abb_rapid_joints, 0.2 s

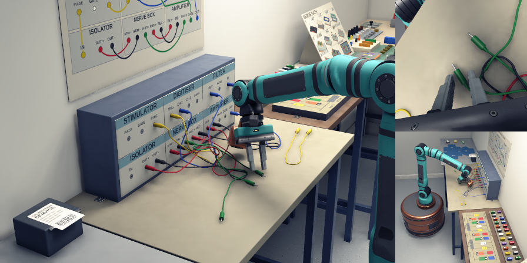R joints 9 -1 113 10 94 22, 529 -35 26, -40 25 -88, 54 84 0, 25. Camera -421 1144 760, 66 -65 -38, -70 -71 -2
MoveAbsJ [9.2,-1.1,112.6,10.4,94.1,21.6], vmax, fine, tool0;
g_MoveTo 24.9;

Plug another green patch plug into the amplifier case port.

MoveAbsJ [9.2,-0.9,113.5,10.4,92.9,21.4], vmax, fine, tool0;
